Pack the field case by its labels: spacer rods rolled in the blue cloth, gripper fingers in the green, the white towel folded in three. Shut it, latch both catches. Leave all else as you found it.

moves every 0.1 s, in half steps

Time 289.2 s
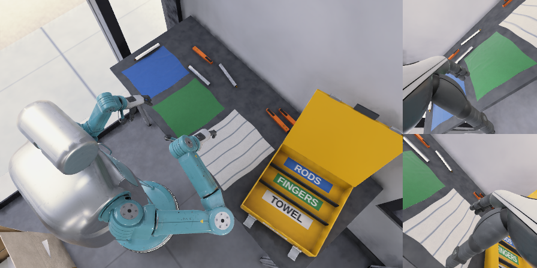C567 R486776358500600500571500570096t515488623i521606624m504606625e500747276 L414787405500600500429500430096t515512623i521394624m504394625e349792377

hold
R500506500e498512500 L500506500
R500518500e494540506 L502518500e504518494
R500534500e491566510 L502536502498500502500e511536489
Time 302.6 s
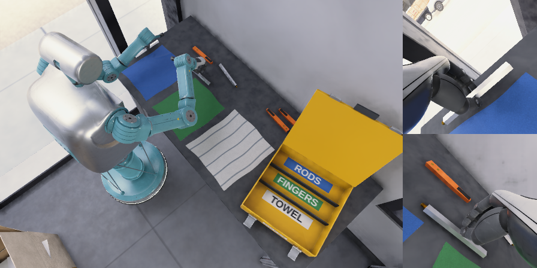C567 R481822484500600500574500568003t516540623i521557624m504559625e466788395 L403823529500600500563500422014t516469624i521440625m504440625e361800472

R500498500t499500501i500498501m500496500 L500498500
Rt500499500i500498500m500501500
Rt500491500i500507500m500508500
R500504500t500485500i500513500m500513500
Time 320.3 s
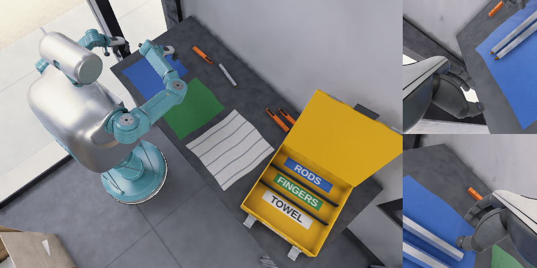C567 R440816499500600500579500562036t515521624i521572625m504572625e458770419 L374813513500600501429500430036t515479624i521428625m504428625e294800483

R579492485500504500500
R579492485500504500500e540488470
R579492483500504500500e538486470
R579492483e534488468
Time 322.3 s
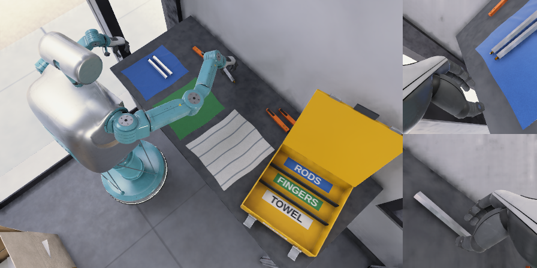C567 R521822483500600499586501550036t515521624i521572625m504572625e475765402 L374813513499600501429500430036t515479624i521428625m504428625e294800483

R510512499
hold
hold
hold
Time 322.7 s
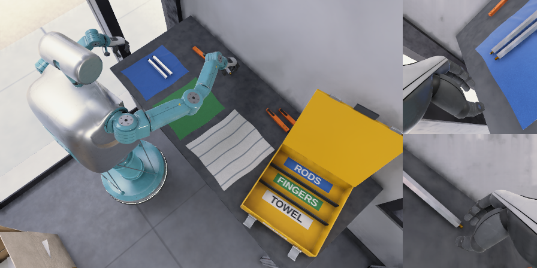C567 R522823483500600500586500550036t515521624i521572625m504572625e475765403 L374813513499600501429500430036t515479624i521428625m504428625e294800483

hold
B504499500
B515496500
B525494500
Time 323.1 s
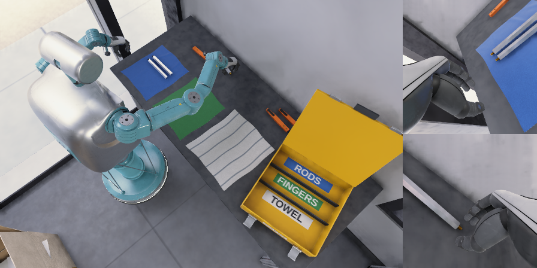C567 R524822484501600500586500550036t515521624i521572625m504572625e477765404 L375813514500600501429501430036t515479624i521428625m504428625e296800484

B526494500
B516496500
R496494498
hold
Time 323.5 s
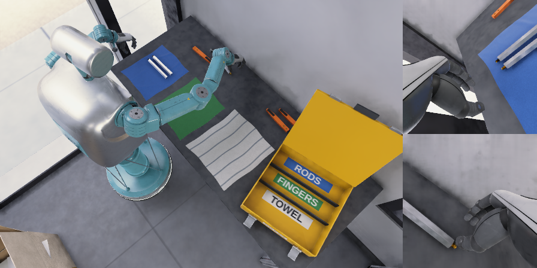C567 R531824489500600499586500550036t515521624i521572625m504572625e483765409 L383813520499600501429500430036t515479624i521428625m504428625e303800489

hold
hold
hold
hold
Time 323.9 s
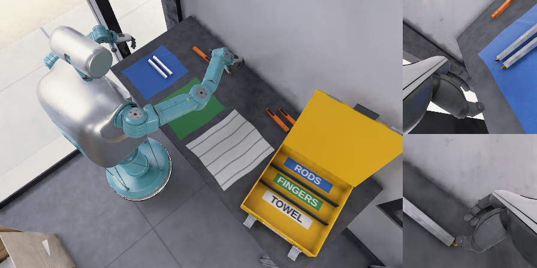C567 R531823489500600500586500550036t515521624i521572625m504572625e483765408 L382813519499600501429500430036t515479624i521428625m504428625e302800488

R491500510500500498500
R481500519502500496500
R466498530504500494500
R460498536504502494500
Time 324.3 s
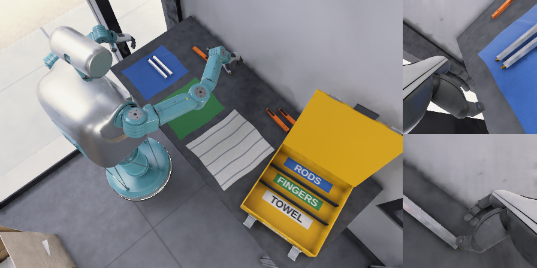C567 R528823491502600501587498550036t515521624i521572625m504572625e482766410 L382813519499600501429500430036t515479624i521428625m504428625e302800489

R456500541504502492500
R458500542504502492500
R460500538504500492500
R466498532504500494500
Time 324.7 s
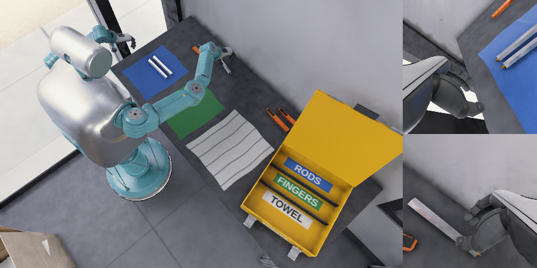C567 R518823501508600504587491549036t515521624i521572625m504572625e477767416 L382813519499600501429500430036t515479624i521428625m504428625e302800489

R475500525502500496500
R483500515502500496500
R492500508
R498500502
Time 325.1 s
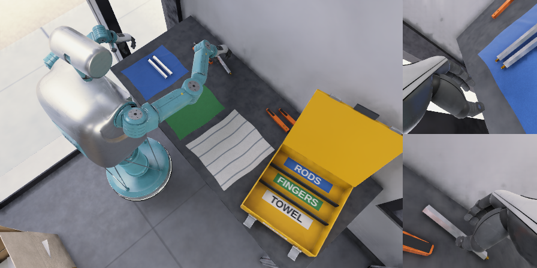C567 R514823505511599506586488549036t515521624i521572625m504572625e474768418 L382813519499600501429500430036t515479624i521428625m504428625e302800489

hold
hold
R500508500498500502500
R500516500498500506500
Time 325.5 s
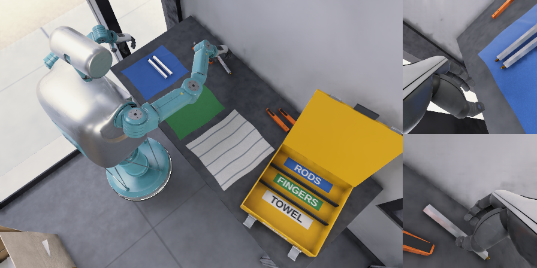C567 R514824505510599505587489549036t515521624i521572625m504572625e474768419 L382813519499600501429500430036t515479624i521428625m504428625e302800489

R502520502498500506500
R502518502498502504500
R502518500498500504500
R500518500498500506500
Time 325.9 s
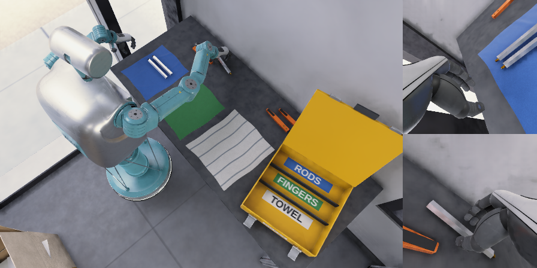C567 R514828505506600504587493549036t515521624i521572625m504572625e471768421 L382813519499600501429500430036t515479624i521428625m504428625e302800489

R500512500
hold
hold
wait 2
R502502500
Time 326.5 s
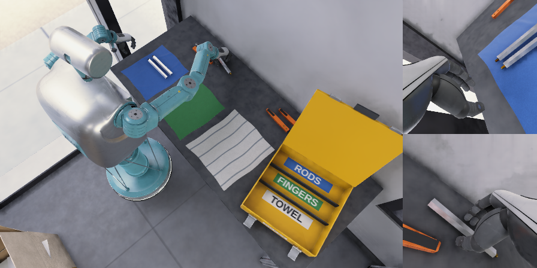C567 R514829505505600503587494549036t515521624i521572625m504572625e470768422 L382813519499600501429500430036t515479624i521428625m504428625e302800489

hold
R500502500
R500504500
hold
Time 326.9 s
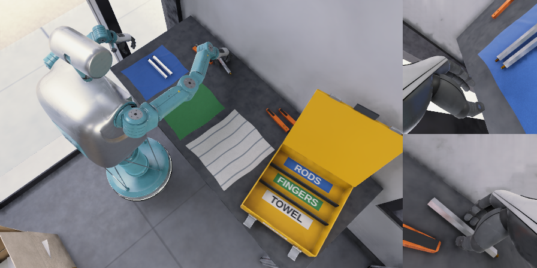C567 R514829505505600503587494548036t515521624i521572625m504572625e469768423 L382813519499600501429500430036t515479624i521428625m504428625e302800489

R500502500
R500502500
R500504500498500500500
hold
R500506500t501500500
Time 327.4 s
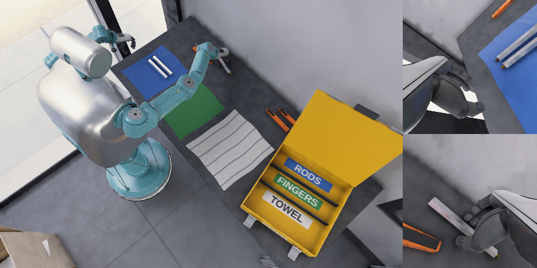C567 R514830505505600502587495549036t515521624i521572625m504572625e468768423 L382813519499600501429500430036t515479624i521428625m504428625e302800488

R500508498
R500500500
hold
hold
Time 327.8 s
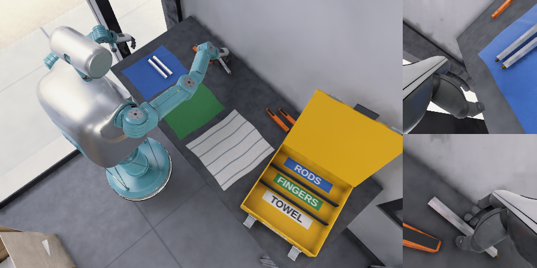C567 R514830505505600502587495549036t515521624i521572625m504572625e469768423 L382813519499600501429500430036t515479624i521428625m504428625e302800488

hold
hold
hold
R500502498502498498500t500504500i500496500m500496500
Rt500505500i500495500
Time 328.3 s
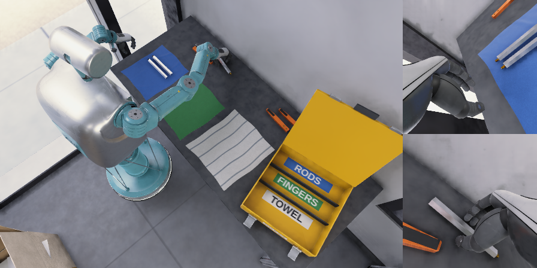C567 R514830505505600503587494549033t516523624i521570625m504570625e469769423 L382813519500600501429500430036t515479624i521428625m504428625e302800489

Ri500495500m500496500
Rt499504500i500495500m500496500
Rt500504500i500495500m500496500
Rt500504500i500495500m500496500
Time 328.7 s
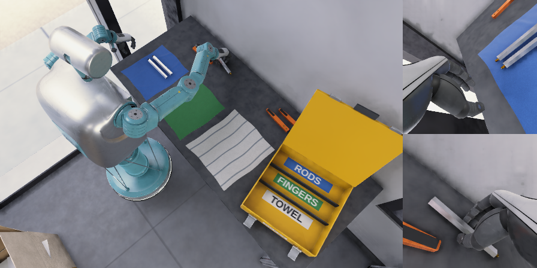C567 R514830505505600503587494549022t515527624i521564626m505565625e470769422 L382813519499600501429500430036t515479624i521428625m504428625e302800489

Rt500504500i500495500m500496500
Rt500504500i500501500m500496500
Rt500505500i500501500m500496500
Rt499500500m500495500
Rt500504499i500496499m500499500
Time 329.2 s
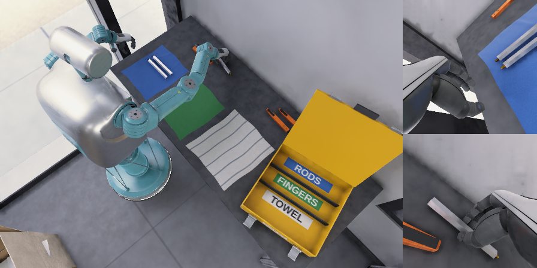C567 R514830505505600503587494549018t515530625i521563626m505562625e470769422 L382813519499600501429500430036t515479624i521428625m504428625e302800488

R500504500t501510497i500492498m500498498
Rt501516495i499489497m500496498
Rt501516495m500496498
Ri499490497m500495498
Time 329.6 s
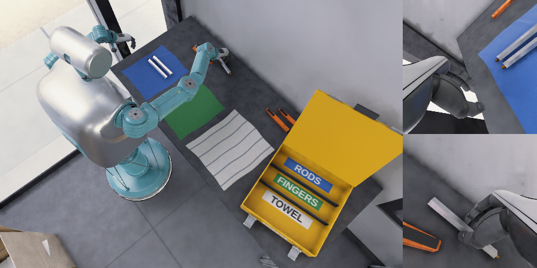C567 R514830505506600503587494549015t515532624i521561625m504561625e470769422 L382813519499600501429500430036t515479624i521428625m504428625e302800488

hold
hold
R502504500498500504500
R502504502496502508500
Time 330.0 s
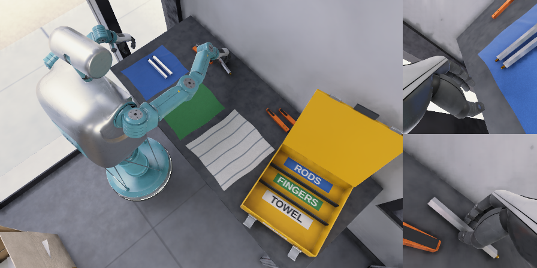C567 R514830505504600502587495549014t515531624i521560625m504561625e469768423 L382813519499600501429500430036t515479624i521428625m504428625e302800489

R502506502493502510500
R502506500493500510500
hold
hold
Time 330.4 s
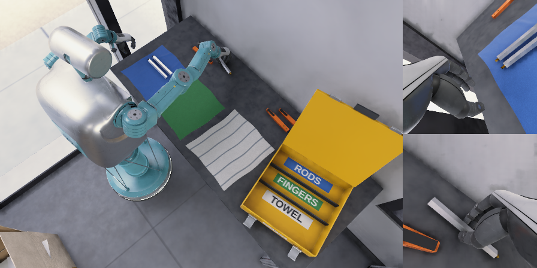C567 R515830505499600499587501549014t515531624i521560625m504561625e463764429 L382813519499600501429500430036t515479624i521428625m504428625e302800489

R498508498
hold
hold
R498500500
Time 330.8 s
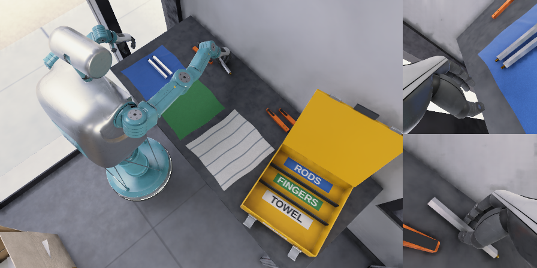C567 R514830505499600499587501549014t515531624i521560625m504561625e463765429 L382813519500600501429500430036t515479624i521428625m504428625e302800489

R498492500
R500486500
R500482498
R498480500500500498500
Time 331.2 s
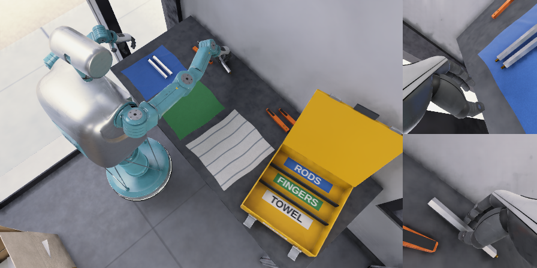C567 R514827505499600499587501549014t515532624i521560625m504561625e466765427 L382813519499600501429500430036t515479624i521428625m504428625e302800489

R500484498
R500490500
R500496500
hold
hold
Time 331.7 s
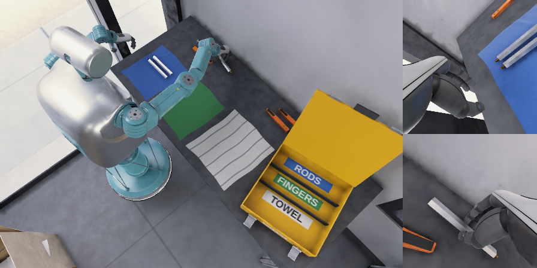C567 R514825505500600499587501549014t515532624i521560625m504561625e468765425 L382813519499600501429500430036t515479624i521428625m504428625e302800489

R492486496502502500500
R482470491
R471460486500498500500
R457458485
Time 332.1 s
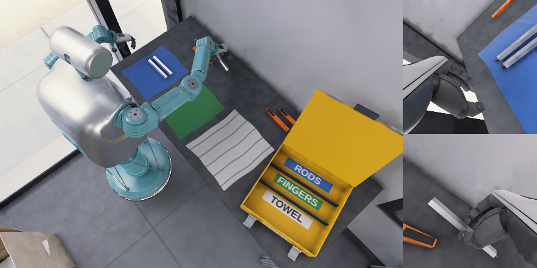C567 R511820503500600500587500549014t515532624i521560625m504561625e474766419 L382813519499600501429500430036t515479624i521428625m504428625e302800489

R441468487500498500500
R428482490500496500500e515506479
R424492492500494500500e509506486
R422494491500494502500
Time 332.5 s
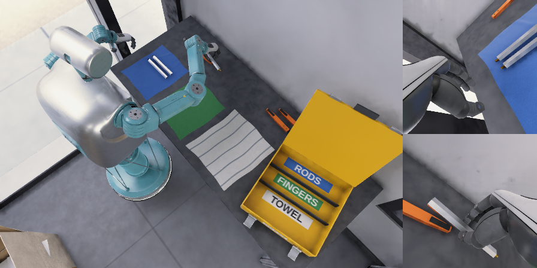C567 R496815501501600501586499551014t515532624i521560625m504561625e478767414 L382813519499600501429500430036t515479624i521428625m504428625e302800488

R420496491500496502500
R420496491500496502500
R420496491498494500500
R420494491498494500500
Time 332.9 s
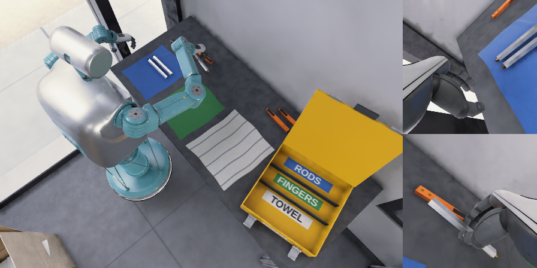C567 R481814499500600501584499554014t515532624i521560625m504561625e477770414 L382813519499600501429500430036t515479624i521428625m504428625e302800488

R420494491500494502500
R422496493e485504513
R422498495498496500500e481502521
R422500499498494500500e477506523
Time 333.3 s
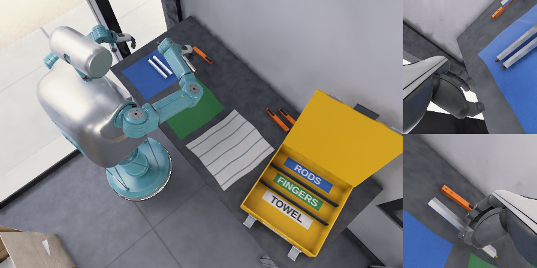C567 R464813498500600501582500557014t515532624i521560625m504561625e474771417 L382813519499600501429500430036t515479624i521428625m504428625e302800488

R422502503500494500500e471508524
R422504505500496500500
R422506505498496500500
R421508507500494500500
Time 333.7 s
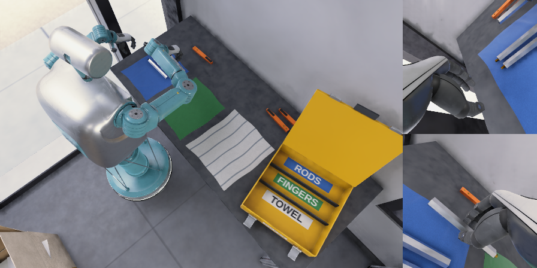C567 R447814499500600500580500560014t515532624i521560625m504561625e466773423 L382813519499600501429500430036t515479624i521428625m504428625e302800488

R423508508500494500500
R425510508500496502500e462494530
R436514506500496502500e470484528
R448520503e475484523
